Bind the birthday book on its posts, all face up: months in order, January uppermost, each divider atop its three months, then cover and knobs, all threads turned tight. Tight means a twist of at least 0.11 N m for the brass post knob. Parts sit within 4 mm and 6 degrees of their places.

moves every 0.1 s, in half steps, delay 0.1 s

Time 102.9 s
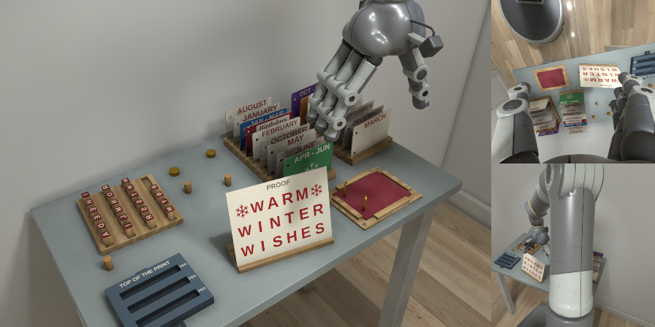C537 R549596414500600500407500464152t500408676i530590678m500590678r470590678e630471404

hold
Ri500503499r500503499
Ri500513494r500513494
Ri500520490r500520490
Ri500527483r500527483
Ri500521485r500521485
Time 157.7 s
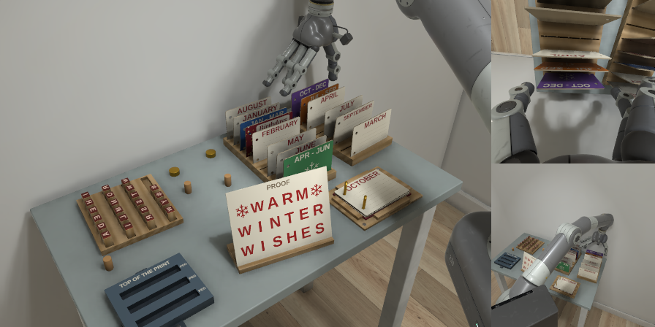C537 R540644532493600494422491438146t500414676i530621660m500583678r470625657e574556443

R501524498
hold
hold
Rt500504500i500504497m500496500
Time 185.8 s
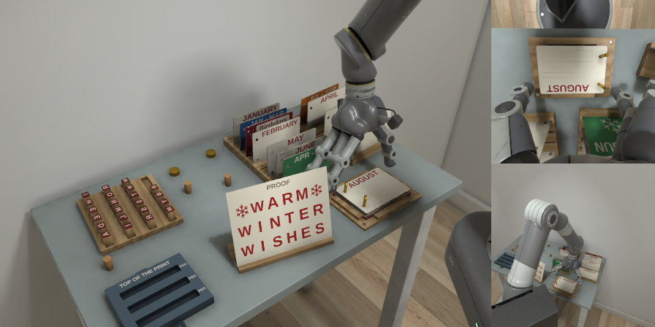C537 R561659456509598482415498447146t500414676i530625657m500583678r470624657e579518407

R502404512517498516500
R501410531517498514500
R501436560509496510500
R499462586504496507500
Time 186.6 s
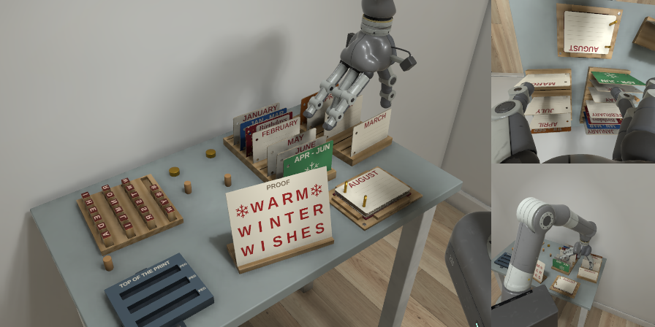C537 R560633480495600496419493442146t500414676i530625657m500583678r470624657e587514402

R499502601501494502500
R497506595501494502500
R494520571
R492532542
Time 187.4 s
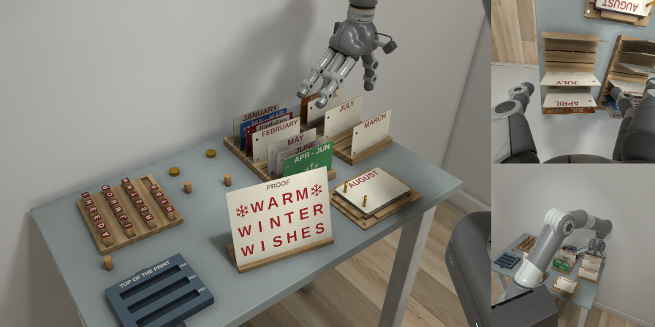C537 R559639508493600494422491438146t500414676i530625657m500583678r470624657e583529424

hold
hold
hold
R500516500
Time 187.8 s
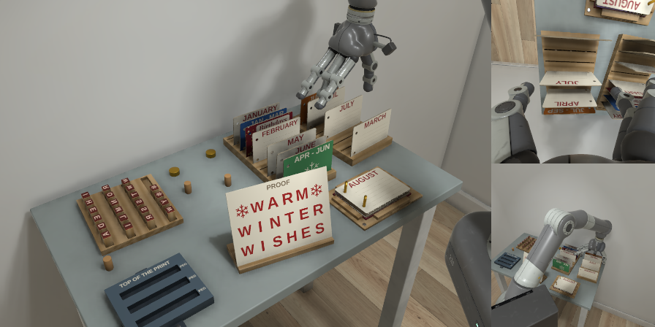C537 R558640509493600495422491438146t500414676i530625657m500583678r470624657e583529425

R499534498
R499542498
R499538498
R500522500
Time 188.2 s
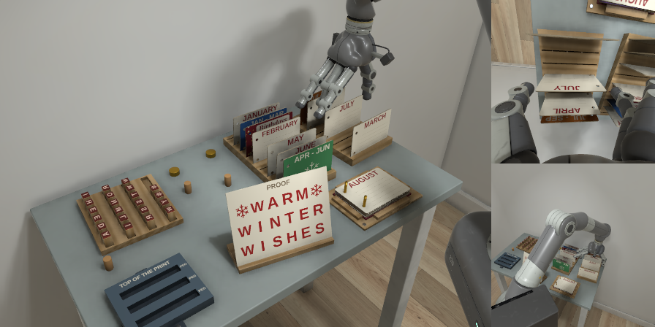C537 R558647508493600494422491438146t500414676i530625657m500583678r470624657e582531426

R500508500
hold
Rt500505500m500495500
Rt500513500m500487500
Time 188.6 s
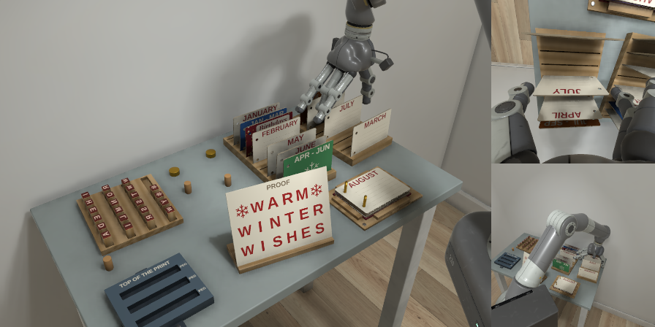C537 R558649508493600495422491438146t500414676i530625657m500583678r470624657e582532427

hold
Rt500500501i500498501m500498501r500499501
Ri500494505m500497502r500494505
Rt500501501i500493506m500493502r500493506
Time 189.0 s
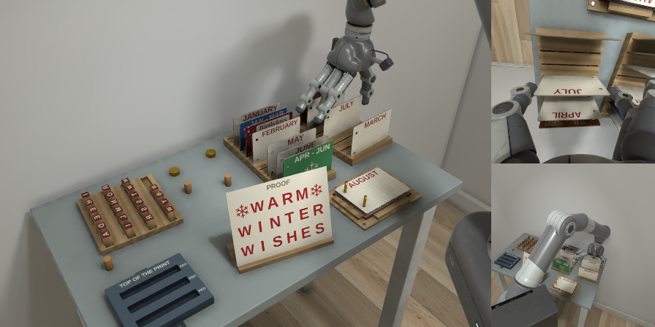C537 R558649508493600495422491438135t500420676i530623658m500577678r470624658e582532427

Rt500504501m500494501r500493506
Ri500493505r500494505
Ri500494504m500496501r500496503
R500496500i500495503r500499501
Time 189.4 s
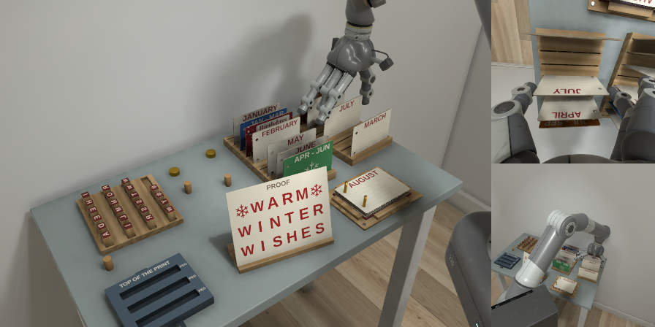C537 R558649508493600495422491438133t500419676i530615664m500576678r470616665e582532427

R500478500i500498502r500499500
R500452500
R500426500
R499408498i500499501r500498501
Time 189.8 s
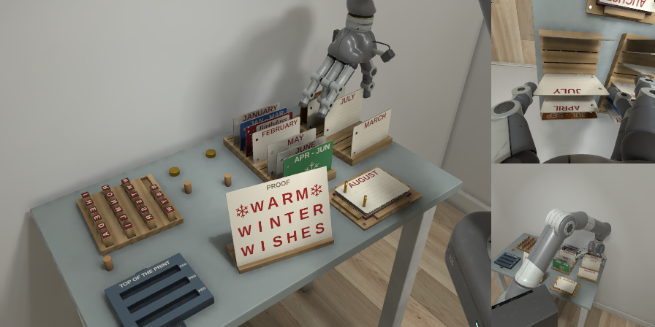C537 R558641508493600495422491438133t500420676i530613667m500576678r470613666e583530426

R501400498
R501404489498500499500
R506436457494502495500i500501499
R510474422492502494500
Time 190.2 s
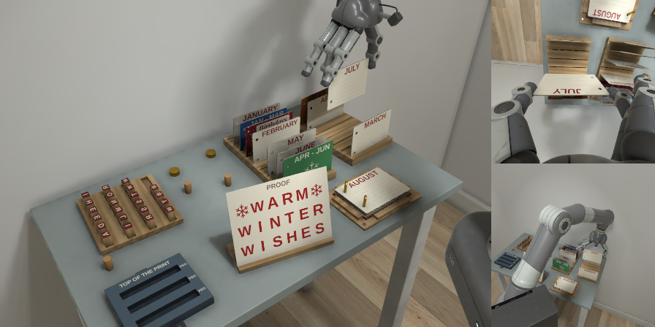C537 R559621506493600495422492438133t500420676i530612667m500576678r470612667e585524419

R512502402491502492500
R514516400491502492500i500499500
R513524398489504493500
R513524398489504493500
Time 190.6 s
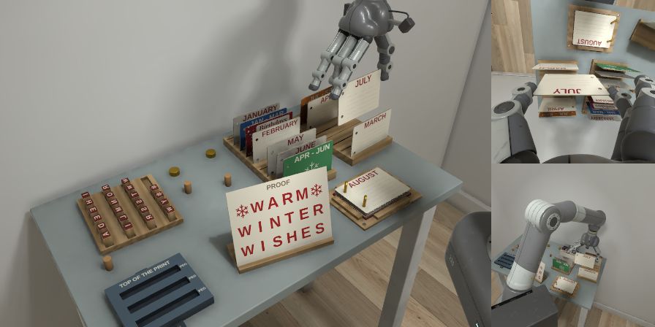C537 R561621485498599489420492440133t500420676i530612667m500576678r470612667e586516406

R513522398491502492500
R513520398489502493500
R513520398489502491500
R514524400489502491500
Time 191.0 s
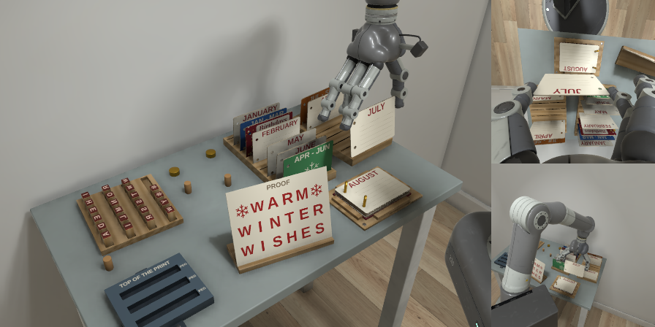C537 R564626463503598483419493442133t500420676i530611667m500576678r470612667e589511394

R511534405491502492500
R511546417492502494500
R505558453
R498564488498502499500
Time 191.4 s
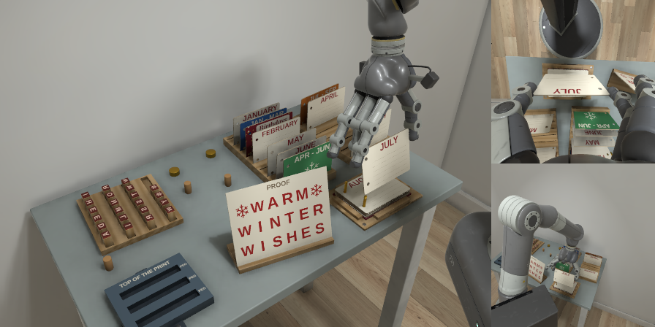C537 R567635443508597477417494444133t500420676i530611667m500576678r470612667e591508386

R488550516
R480530529500502500500
R476524532501504498500
R476526532501504498500
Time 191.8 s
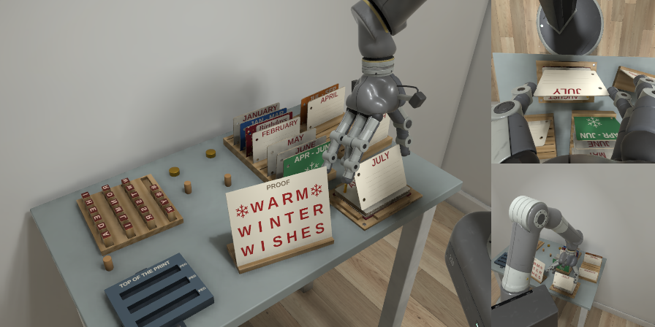C537 R564644447509597477416494446133t500420676i530611667m500576678r470612667e586511394

R480532529503504497500
R484538524
R488540516505502496500
R491538511
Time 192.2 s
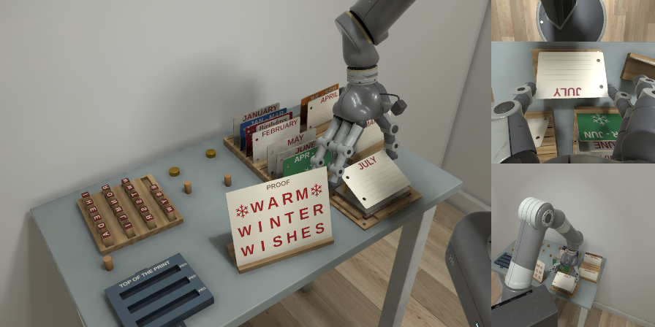C537 R560652453511597478415497448133t500420676i530611667m500576678r470612667e581516402

R495524504503500497500
hold
hold
hold
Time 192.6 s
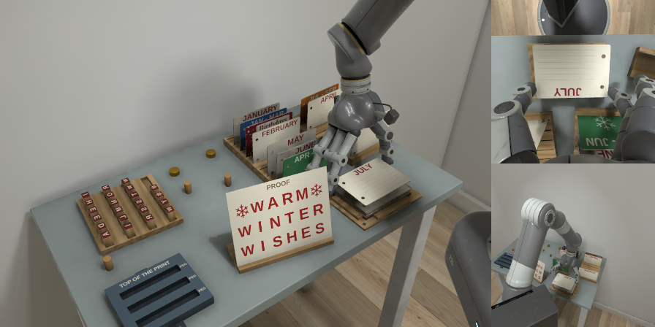C537 R559656454513597479415500448133t500420676i530611667m500576678r470612667e577518405

R509500510499500502500
R513502517
R510504514
R504506505
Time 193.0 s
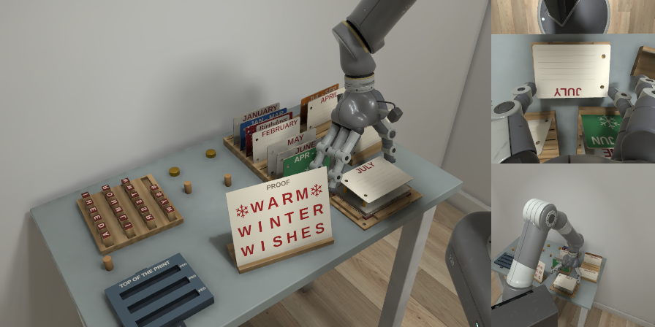C537 R561657456512597479415499448133t500420676i530611667m500576678r470612667e578518407

R500508500
R500512500
R500524500
R500532500t500503500m500497500
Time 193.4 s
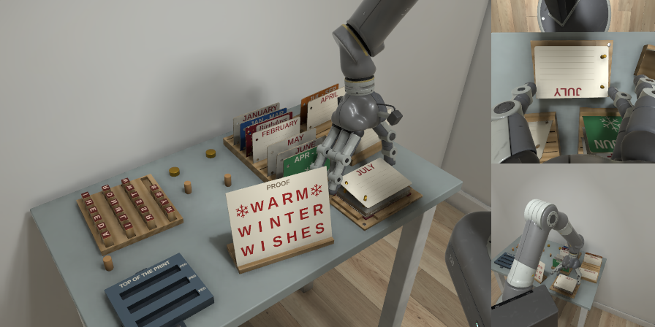C537 R561659456512597479415499448133t500420676i530611667m500576678r470612667e578519408

R500522500t500501500m500499500
Rt500499500m500501500
Rt500497500m500502500
Rt500496500m500503500
